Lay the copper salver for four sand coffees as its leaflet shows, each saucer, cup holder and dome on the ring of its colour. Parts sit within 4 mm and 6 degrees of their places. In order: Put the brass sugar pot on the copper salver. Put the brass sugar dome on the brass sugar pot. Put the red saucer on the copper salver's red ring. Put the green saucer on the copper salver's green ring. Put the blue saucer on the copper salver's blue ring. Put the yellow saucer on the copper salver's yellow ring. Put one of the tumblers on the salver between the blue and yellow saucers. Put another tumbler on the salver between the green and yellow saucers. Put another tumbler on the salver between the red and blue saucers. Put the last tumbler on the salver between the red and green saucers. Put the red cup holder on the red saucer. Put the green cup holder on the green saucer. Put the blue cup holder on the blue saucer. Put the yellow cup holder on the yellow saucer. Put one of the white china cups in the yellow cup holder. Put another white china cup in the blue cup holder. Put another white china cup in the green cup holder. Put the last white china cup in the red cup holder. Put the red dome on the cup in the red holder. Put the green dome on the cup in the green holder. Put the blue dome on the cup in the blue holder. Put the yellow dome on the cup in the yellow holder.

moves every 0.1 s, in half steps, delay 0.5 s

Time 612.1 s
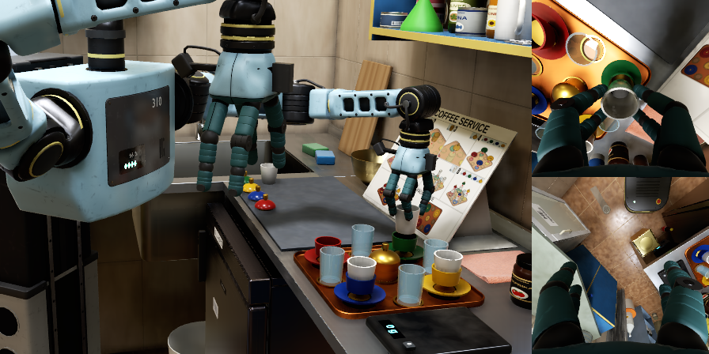C515 R496546433500600500536500593112t519434631i519566631m481566631r481434631e424510415 L576601570499600500568500574031t519524631i519476631m481476631r481523631e517556618

L497498503
hold
L497498503
hold
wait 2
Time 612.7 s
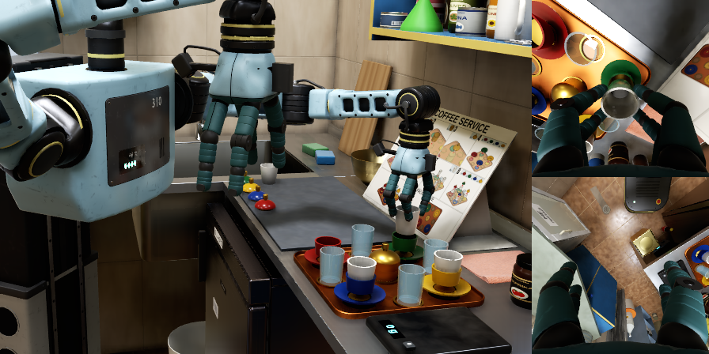C515 R496546433500600500536500593112t519434631i519566631m481566631r481434631e424510415 L576602570500600500568500574032t519524631i519476631m481476631r481523631e517556618

L497508500
L498518501
L498534501
L500544500
L497540500
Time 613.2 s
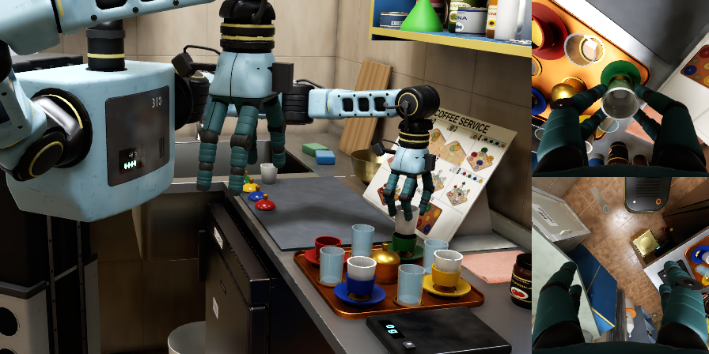C515 R496546433500600500536500593112t519434631i519566631m481566631r481434631e424510415 L576601571500600500568500574032t519524631i519476631m481476631r481523631e516556618

L497528500
L497514500t500493498i500510497m500511497r500490497
Lt500494499i500509498m500509498r500491498
hold
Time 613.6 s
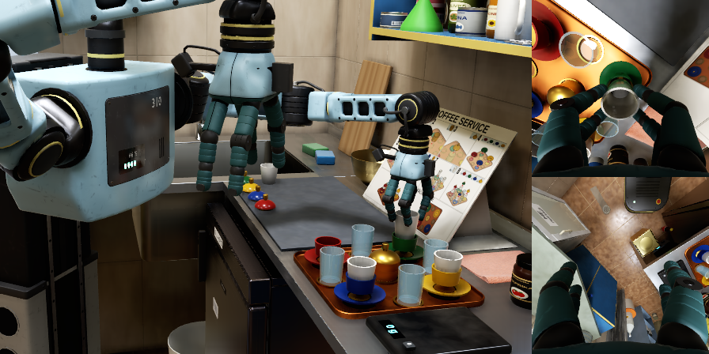C515 R496546433500600500536500593112t519434631i519566631m481566631r481434631e424510415 L576606571500600500568500574032t519524631i519476631m481476631r481523631e516558618

hold
Lt499494498
hold
Lt500497499i500505499m500505499r500495499
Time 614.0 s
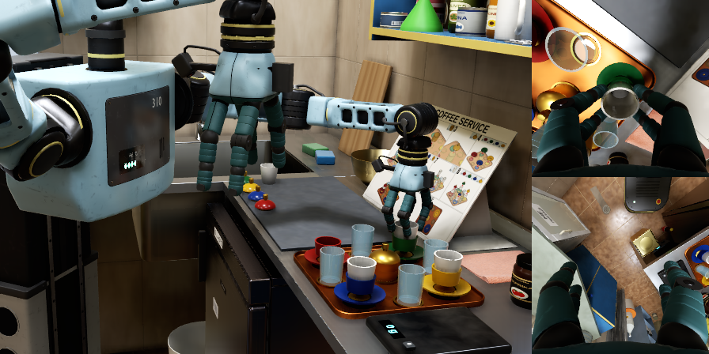C515 R496546433500600500536500593112t519434631i519566631m481566631r481434631e424510415 L576610571500600500568500574032t519524631i519476631m481476631r481523631e516559618

L497500500500502500500t501500500i500501500m500501500r500501500
Lt500502500i500498500m500498500r500502500
Lt500504500i500496500m500496500r500504500
Lt500510500i500489500m500489500r500511500
Lt500513501i500486500m500487500r500514500
L498490501t499509501i500491500m500491500r500510500
L497474503t499504500
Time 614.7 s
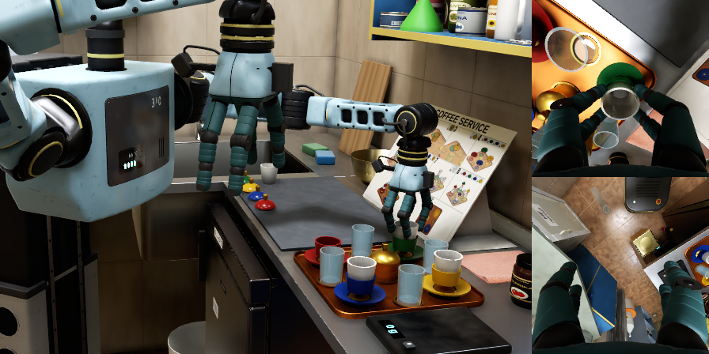C515 R496546433500600500536500593112t519434631i519566631m481566631r481434631e424510415 L576610571500600500568500573034t519525631i519475631m481475631r481525631e516559618

L490456516499498498500
L477444538
L463448568
L449464595
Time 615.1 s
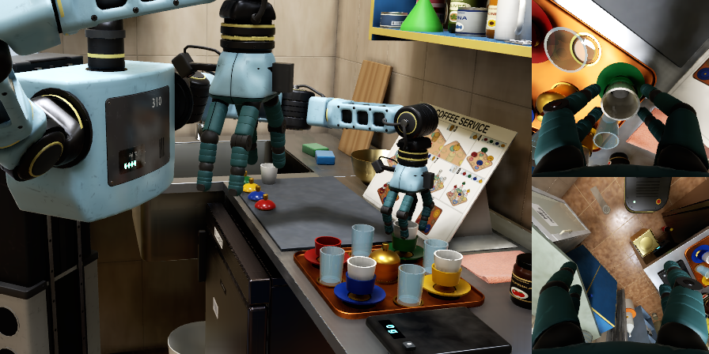C515 R496546433500600500536500593112t519434631i519566631m481566631r481434631e424510415 L576610571500600500568500573058t519537632i519463631m481463631r481537632e516559618

L438482613
L434496621
L433502625
L434502624
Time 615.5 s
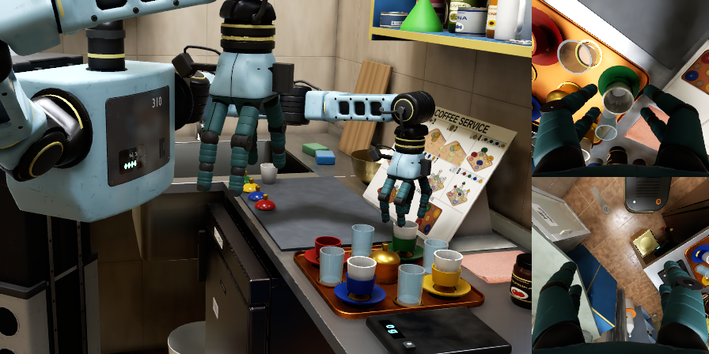C515 R496546433500600500536500593112t519434631i519566631m481566631r481434631e424510415 L573602576501600500568500574059t518538631i519462631m481462631r481538631e513556624

L433502622
L433502622
L433502622
L433502622e407460526
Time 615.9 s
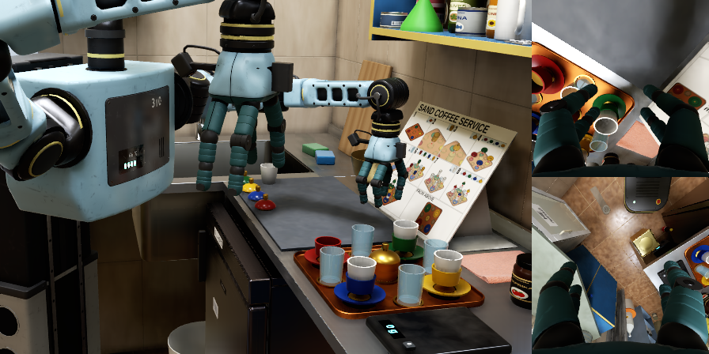C515 R496546433500600500536500593112t519434631i519566631m481566631r481434631e424510415 L563601595501600500567500574059t518538631i519462631m481462631r481538631e498551638

L433502622501500502500e409466519
L433504622e414472513
L433504622
L433502622
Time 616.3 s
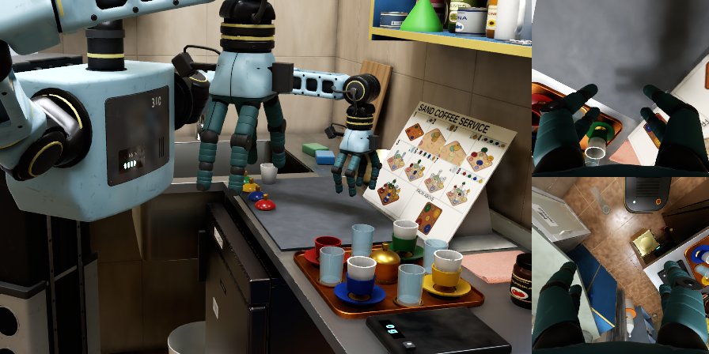C515 R496546433500600500536500593112t519434631i519566631m481566631r481434631e424510415 L551601616501600499568500574059t518538631i519462631m481462631r481538631e480543647

L433502619
L433502622
L434502621e451496497
L433502622
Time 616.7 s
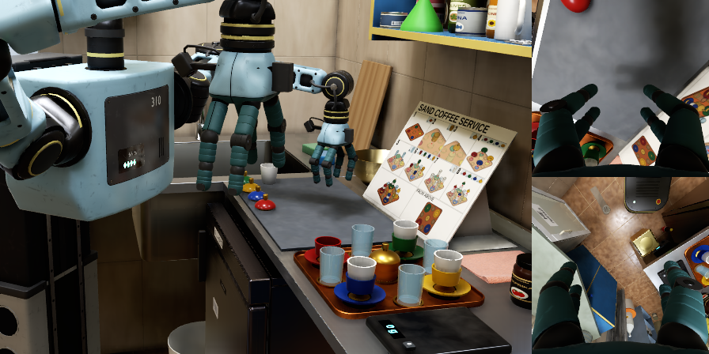C515 R496546433500600500536500593112t519434631i519566631m481566631r481434631e424510415 L540602638500600499568500574059t518538631i519462631m481462631r481538631e465537649

L432502620
L432502620
L434502621
L434502621
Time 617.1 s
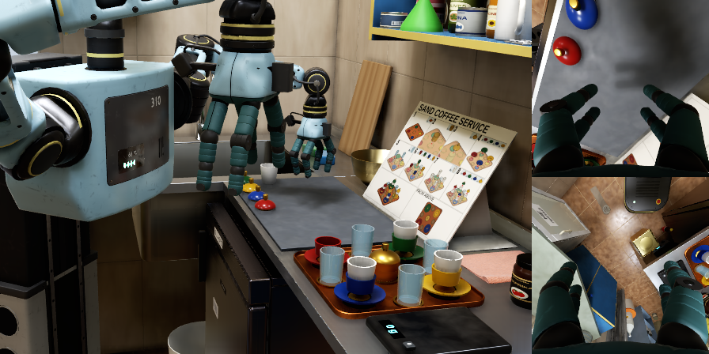C515 R496546433500600500536500593112t519434631i519566631m481566631r481434631e425510415 L529603658500600499568500574059t518538631i519462631m481462631r481538631e454534649

L435508618e503516503
L438514613e510526505
L448524593e519526507
L463530565
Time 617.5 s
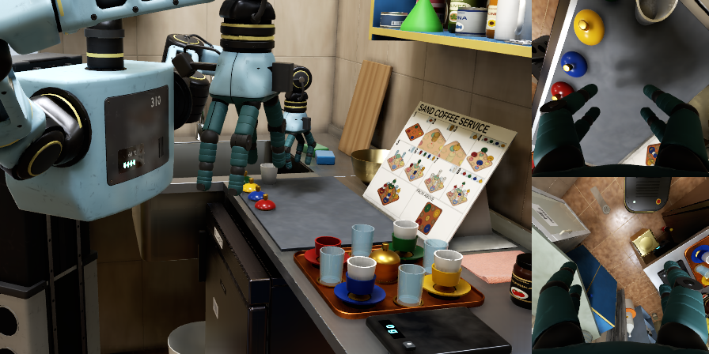C515 R496546433500600500536500593112t519434631i519566631m481566631r481434631e425510415 L518604679500600499568501574059t518538631i519462631m481462631r481538631e449535648

L478528536
L492518515
L497506505
hold
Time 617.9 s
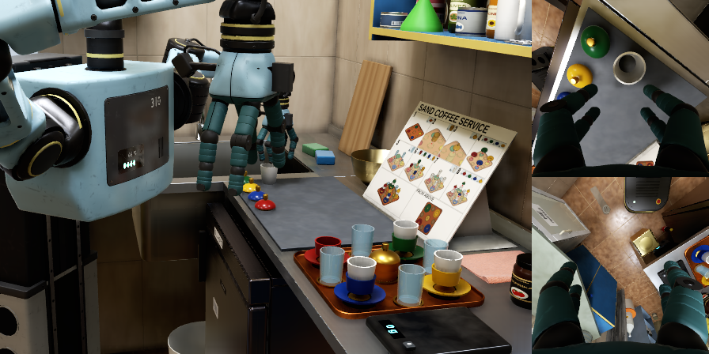C515 R496546433500600500536500593112t519434631i519566631m481566631r481434631e425510415 L507606699500600499568501574059t518538631i519462631m481462631r481538631e451538649

hold
hold
hold
hold
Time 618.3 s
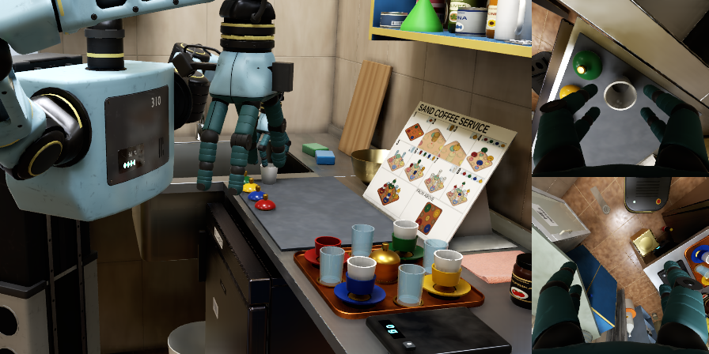C515 R496546433500600500536500593112t519434631i519566631m481566631r481434631e425510415 L505610704500600499568500574059t518538631i519462631m481462631r481538631e452540650

L499498496
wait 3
L496510498t500495500i500505500m500505500r500495500
L496522498
L497526497t500495500i500505500m500505500
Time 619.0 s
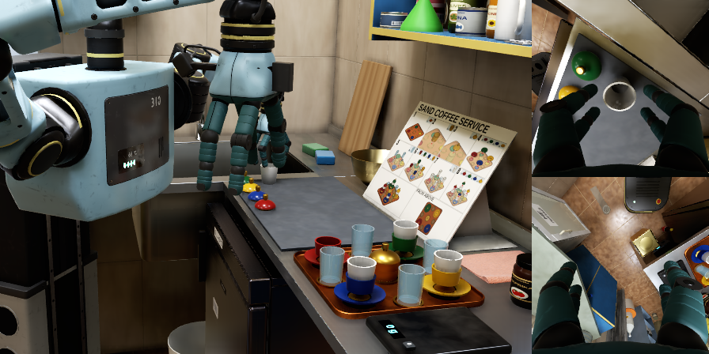C515 R496546433500600500536500593112t519434631i519566631m481566631r481434631e425510415 L505610704500600500568500574059t518538631i519462631m481462631r481538631e453540650

L499522498t500495500i500505500m500505500r500495500
L497514497t500495500i500505500m500505500r500495500
L499508498t500495500i500505500m500505500r500495500
Lt500495500i500505500m500505500r500494500
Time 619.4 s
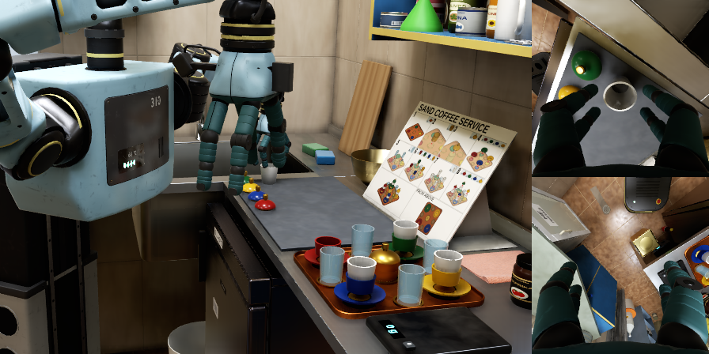C515 R496546433500600500536500593112t519434631i519566631m481566631r481434631e425510415 L505612703500600500568500574053t518534631i519465631m481465631r481535632e453540650

Lt500495500i500505500m500506500r500494500
Lt500495500i500506500m500506500r500494500
Lt500499500i500506500m500506500r500494500
Li500500499m500500499r500494500
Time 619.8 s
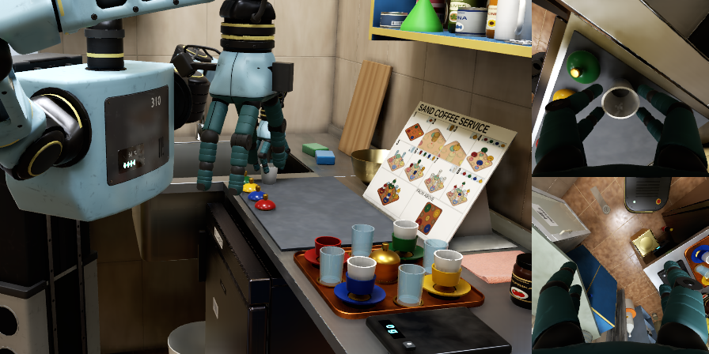C515 R496546433500600500536500593112t519434631i519566631m481566631r481434631e425510415 L505615703500600500568500574042t518529631i519470631m481470631r481530632e453541650

Lt500496498i500505498m500506498r500495498
Lt500492498i500510497m500511497r500490497
L497496497i500511497m500512497
L498480494r500491497
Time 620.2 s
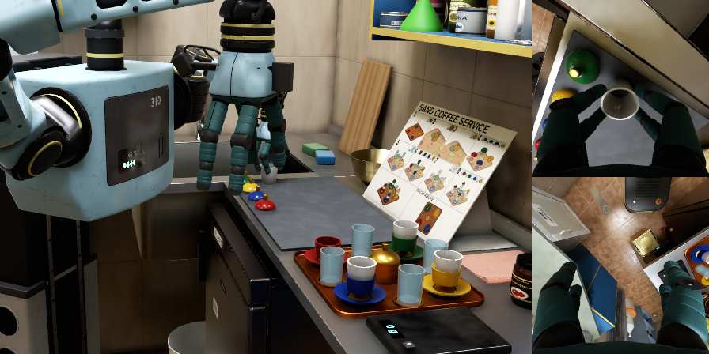C515 R496546433500600500536500593112t519434631i519566631m481566631r481434631e425510415 L505615703500600500568500574035t518525632i519474632m481475632r481525632e453541650

L501462486i500510498
L510444463
L521434432e467470491
L532442402t500493498i500511497m500512497r500490497e463470490
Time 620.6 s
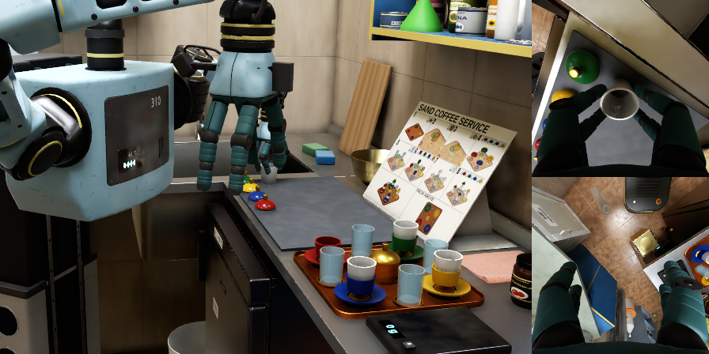C515 R496546433500600500536500593112t519434631i519566631m481566631r481434631e425510415 L505615703500600500568500574033t519524631i519475631m481475631r481523631e453541650

L539454381t500492498i500513497m500513497r500488497e468474490
L541472369t500491498i500514496m500514496r500487496e477476491
L541484363e486482493
L539490360e493484495
